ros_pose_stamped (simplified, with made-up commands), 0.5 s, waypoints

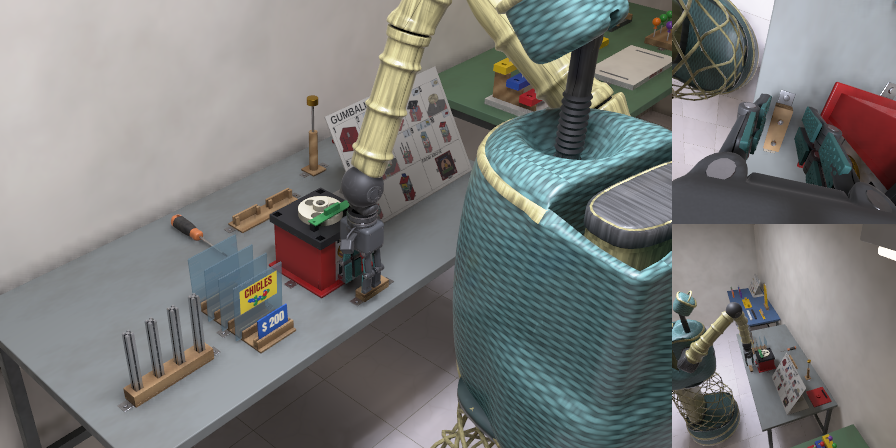R 484 73 61, 0 -1 -100, 98 19 0, 44. Base. Camera -712 978 1191, 68 -48 -55, -58 -82 0
pose: {position: {x: 0.4836, y: 0.0729, z: 0.0608}, orientation: {x: 0.637, y: 0.771, z: -0.003, w: 0.002}}
gripper: {position: 0.0435}
base: {forward: 0.0000, left: 0.0000, turn_left: 0.000}

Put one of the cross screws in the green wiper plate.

pose: {position: {x: 0.4822, y: 0.0734, z: 0.0399}, orientation: {x: 0.637, y: 0.771, z: -0.003, w: 0.002}}
gripper: {position: 0.0185}
